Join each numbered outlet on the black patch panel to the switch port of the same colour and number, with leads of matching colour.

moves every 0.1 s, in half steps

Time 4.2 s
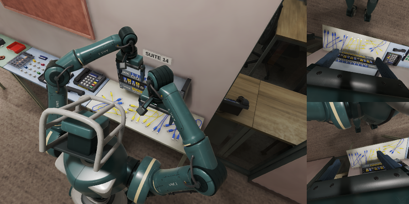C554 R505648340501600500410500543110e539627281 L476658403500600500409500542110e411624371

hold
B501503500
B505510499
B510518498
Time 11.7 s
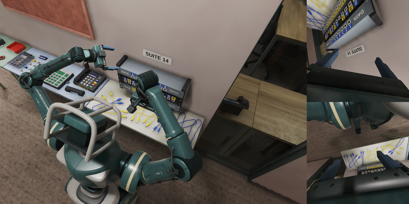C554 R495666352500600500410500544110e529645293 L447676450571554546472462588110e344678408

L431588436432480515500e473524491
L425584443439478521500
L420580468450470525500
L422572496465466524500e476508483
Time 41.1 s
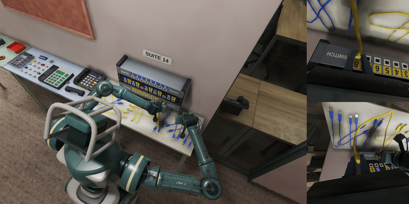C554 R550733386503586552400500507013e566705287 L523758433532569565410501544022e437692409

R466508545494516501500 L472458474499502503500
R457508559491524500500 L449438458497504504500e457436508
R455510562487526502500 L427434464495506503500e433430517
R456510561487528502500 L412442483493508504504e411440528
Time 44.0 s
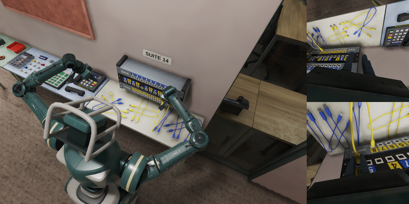C554 R537739420517593531410501544013e559694335 L414708442533590528434501575026e332689403

R510500506500502500500
R505500511
R505500511
R505500511
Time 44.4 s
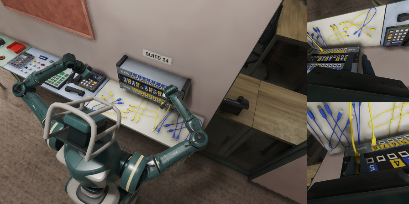C554 R538739422517594531411501545013e558695337 L414708442533590528434501575026e332689403

R505502511
hold
R503502505
hold
hold
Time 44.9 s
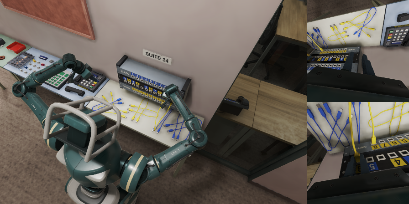C554 R539739423517594531411501545013e558695337 L414708442533590528434500575026e332689403

R505504511
R509506518
R512508521
R512508521
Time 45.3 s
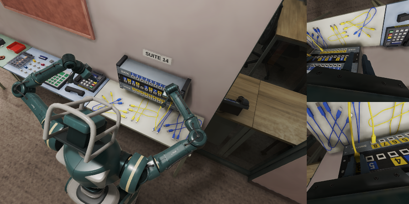C554 R539739424517594530411501545013e557695339 L413707441533590528434500575026e332689403

R513508522
R513510522504500498500
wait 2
R507506510
R503502501504500498510
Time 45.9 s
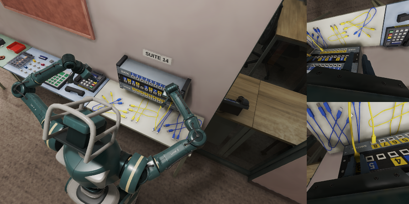C554 R539739424517594530411502545013e557695339 L413707441533590528434500575026e332689403

R502502499504500498508
R500500500
hold
R500496500
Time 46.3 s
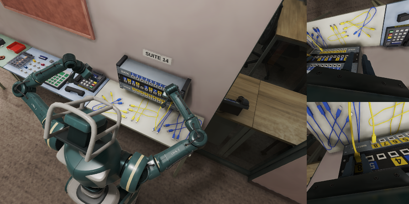C554 R540739424518593531411502545021e558695338 L414708442533590528434501575026e332689403

R503486505
R501468506
R489438492500496500500e493466495
R478414473499492498500
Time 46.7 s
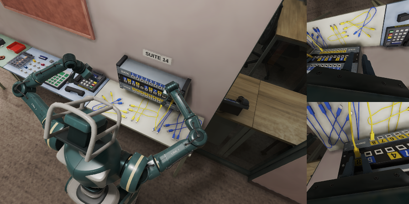C554 R539732424517593532410501544021e557692338 L414708442533590528434501575026e332689403

R461414457498484496500
R446424453498476496504
R434438452497468495500
R427450451497464495500
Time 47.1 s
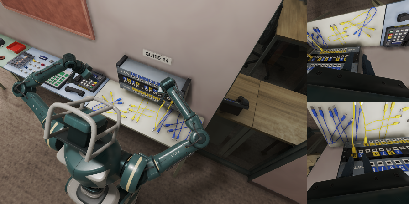C554 R528715414515593534404505528025e556684334 L414708442533590528434501575026e332689403

R424460453499464494500
R423472460499464494500e491476495
R421486470499464494500
R420498481499464494500
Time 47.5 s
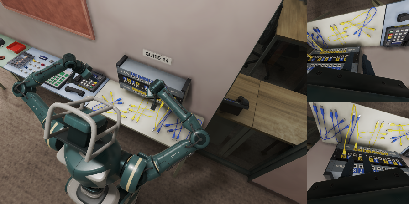C554 R511709406510592537401510501025e554680333 L414708442533590528434501575026e332689403

R423514493501462493500
R426526503501462493500
R431534509502464495500
R436538515502464495500
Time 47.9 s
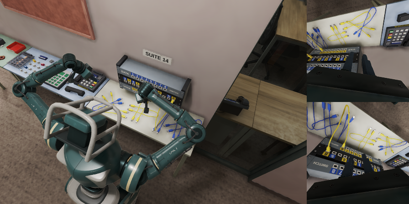C554 R495714406504592540405516474025e551680340 L414708442533590528434501575026e332689403

R441544520503464496500e484514535
R443548525505462496500e484516535
R449550527505462496500
R454552529505464496500
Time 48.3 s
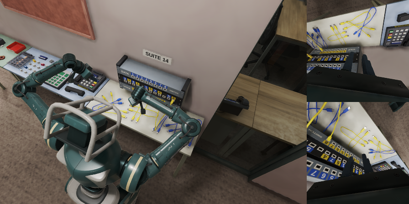C554 R483724411496591542416520450025e547684348 L414708442533590528434500575026e332689403

R458556534506464495500
R460558537506464495500
R466562541507464496500
R471566545507462496500
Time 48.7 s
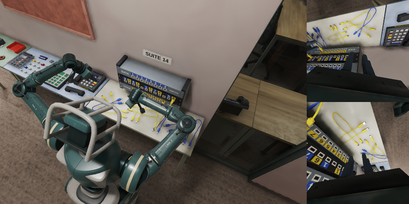C554 R475736419488589543433525430025e544692355 L414708442533590528434501575026e332689403

R474568548507462496500
R479572553505464497500e485544525
R483576557506466499500
R488580562508466498500
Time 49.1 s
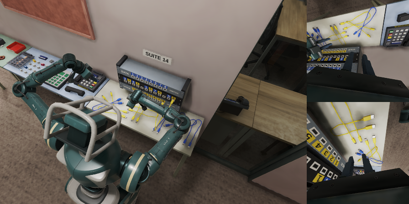C554 R470752430478588542455530416025e541703361 L414708442533590528434500575026e332689403

R493584563508468498500
R493584563506474499500
R492586562504484500500
R492586557e459550525
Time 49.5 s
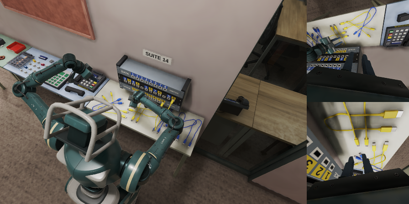C554 R468770444471586541473533410025e534716366 L414708442533590528434500575026e332689403

R497570539e467536518
R499548521e480524510
R501526506
R501510502
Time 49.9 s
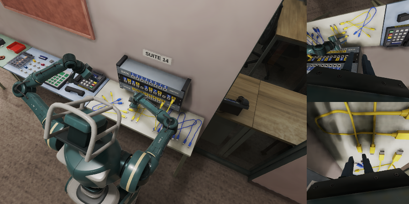C554 R468782449470586541473534410025e529722369 L414708442533590528434501575026e332689403

hold
R500500500
hold
hold
R503492501498504501500
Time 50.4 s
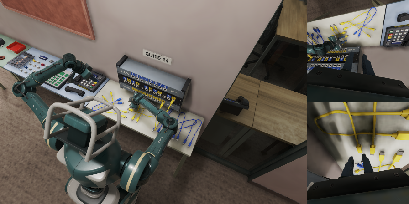C554 R468782449471586541472534410025e529722369 L414708442533590528434501575026e332689403

R503486501495510504500
R503484501492516506500
R503488501489522510500
R501498502490524512500
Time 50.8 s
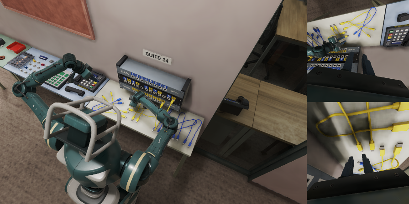C554 R468779450471587540459526413025e529721369 L414708442533590528434501575026e332689403

R500512500492524511500
R500518500493520508500
R500516500494512505500
R500510500
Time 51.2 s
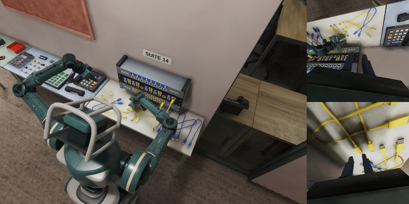C554 R468782450471587539447520417025e529723369 L414708442533590528434501575026e332689403

R500504500500502500500
hold
hold
hold
R501506502
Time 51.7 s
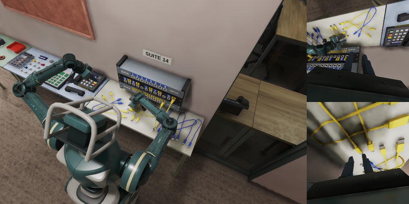C554 R468782450472587539447520418025e529723369 L414708442533590528434501575026e332689403

R503512501
R500520500
R500522500
R499522498
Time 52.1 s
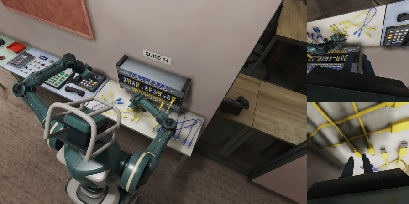C554 R469787450472587539447520418025e528725369 L414708442533590528434501575026e332689403

R500520500501502502500
R500516500
R500512500500500500500
hold
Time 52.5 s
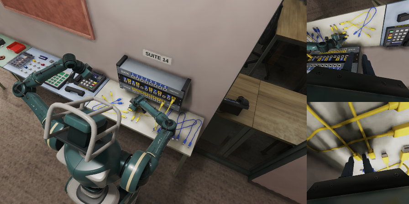C554 R469790450472587540446520418025e528727369 L414708442533590528434501575026e332689403

hold
R500500500
hold
R500500500500500500474
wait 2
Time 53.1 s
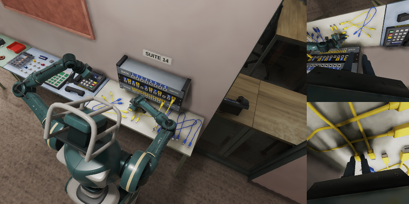C554 R468790450471587540446520418015e528727369 L414708442533590528434501575026e332689403

hold
hold
hold
R513490489e515486495 L500500500500500500508
R528476475
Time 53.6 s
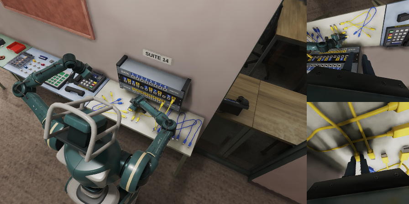C554 R469789449472587540446520418013e529726368 L414708442533590528434501575027e332689403

R546458458
R558448445498502501500 L502500499
R564440440 L514502497496494500500
R564438440500504500500e569460440 L528504493491488500500
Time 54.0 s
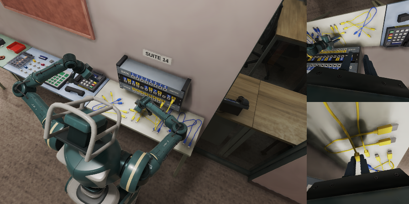C554 R481778438472587540445520419013e543720359 L415708442533590528433502574034e333689403

R562436441500504500500e561454439 L543504488484480499500
R561430442498504501500e555460435 L550506484479472497500
R552422448498504501500e544462441 L550506484477470498500e522478514
R547414455500506500500 L547504486476470496500e539468517
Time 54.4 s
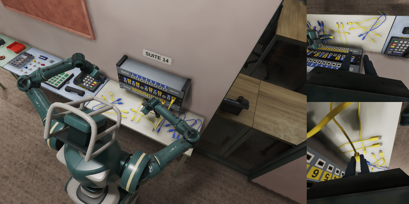C554 R493763426473587541442520421013e555711345 L425709439530593520421512560034e340682407

R537410462499506498500 L543506488477468498500
R532402469497506499500 L541504489477468498500
R525400474498506501500 L539506488476470496500
R519398480500506500500 L537504489476470496500
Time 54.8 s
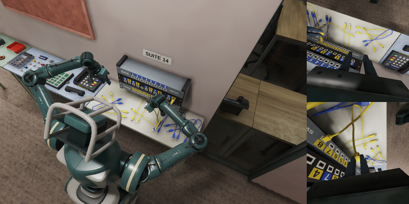C554 R500743418475587542439519423013e559702337 L434710436528595510410523537034e349677411

R514394484500506500500 L535504490476470496500
R513394489500508500500e495450489 L535504490476470496500
R507392492504506507500e496456487 L533504491479470497500
R504390494507506514500e498466483 L535504490479470497500
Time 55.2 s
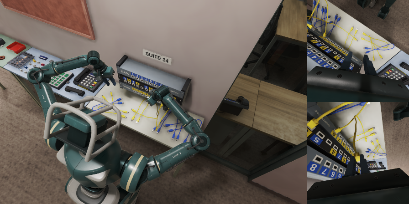C554 R503720416475586544435519427013e559692333 L441711434529596500405529511034e355675413

R502390495511504519500 L535504490476470496500
R501390497513504523500 L533504491476468496500
R497390499514502524500 L533504491476468496500
R496388502516502523500e497480490 L533504491477470498500e521492506
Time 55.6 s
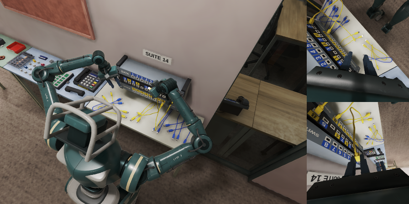C554 R503696415464577553430515430013e559688330 L449712432533594490406531483034e360674415

R495388503516504523500e494476492 L532504489477470498500e520492504
R495388503517504525500e492478497 L534502488476470496500e518496505
R493386504517502525500e490478503 L535504490476470496500
R493386504518502523500e487476506 L535504490476470496500
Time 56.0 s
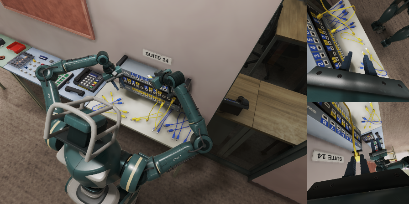C554 R502672415452562562426510433013e557683330 L456713430538591482414527457034e365673416

R493388504518502523500e486476507 L535504490478470495500
R493388504519502524500e485476510 L537504489479470497500
R493388504519502524500e483474511 L537504489477470498500
R493386504519500524500e479472512 L539504488476470496500
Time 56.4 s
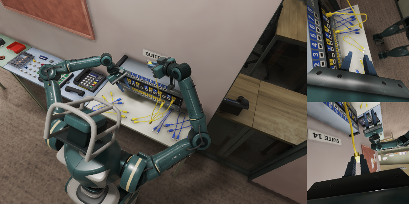C554 R500647416444545570424506435013e554678332 L464714427545586476427520435034e368673418

R493386504519500524500e476470514 L540504487476468496500
R493386504519500522500e472468516 L544504485477468498500e518508509
R493384504519498522500e469468518 L549504483477470498500e522514514
R493390504518498523500e467468518 L549504483478472495500
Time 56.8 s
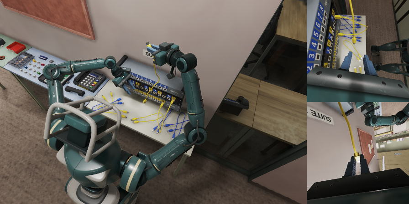C554 R499623416437525574424502435013e548670336 L473714424552581472444508417034e373674420

R495412503516498519500e472474516 L543502483482476495500
R496440502511498513500e478484511 L532500484488484497500
R498470501505498506500 L518500491493492499500
hold
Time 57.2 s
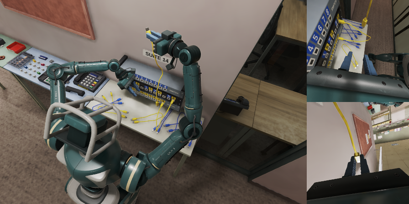C554 R498609417434512574425500434013e542666338 L481715421558577471456500410034e376674420

R500500500
L500500500
hold
hold
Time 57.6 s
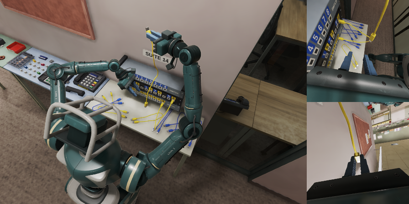C554 R498609417434512574425500433013e542666338 L481715421558577471456500410034e376674420

hold
hold
hold
hold
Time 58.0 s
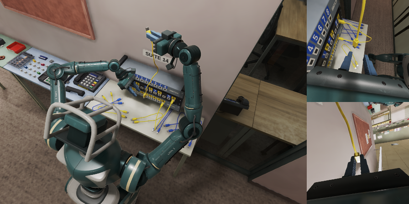C554 R498609417434512574425500433013e543666338 L481715421558577471456500410034e376674420

hold
hold
hold
hold
